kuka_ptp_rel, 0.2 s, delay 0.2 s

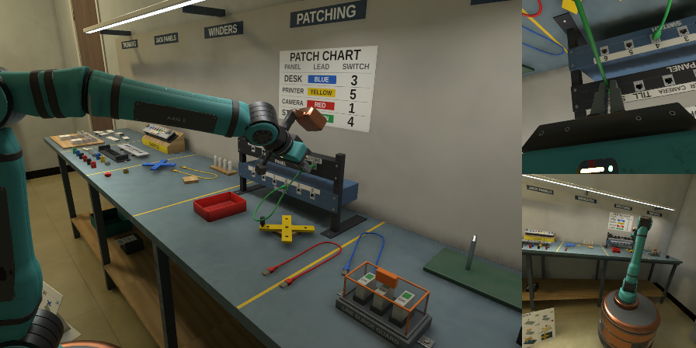R joints 70 1 102 34 36 -46, 381 -682 1012, 54 -53 -65, 70 71 0, 6. Base. Camera -507 -620 1284, 95 7 -31, 7 -100 0

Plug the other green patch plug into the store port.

PTP_REL {A1 0.29, A2 -0.51, A3 0.45, A4 0.25, A5 0.21, A6 -0.38}
GRIP(0.0)
SET_base({forward 0.3, left -0.3, turn_left 0.03})
